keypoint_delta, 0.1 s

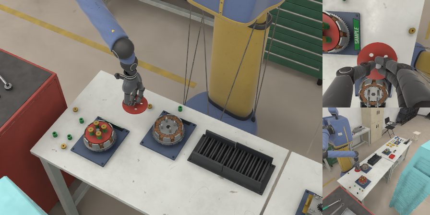R -176 1603 1297, 0 100 0, 51 0 86, 0, tips 0 -12 175, 15 5 176, -15 15 178. Base. Camera 1749, -2 79 62, 100 3 0

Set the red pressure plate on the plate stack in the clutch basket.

R553482466498500496503500504t500515492i500494497m500483493 B500500500
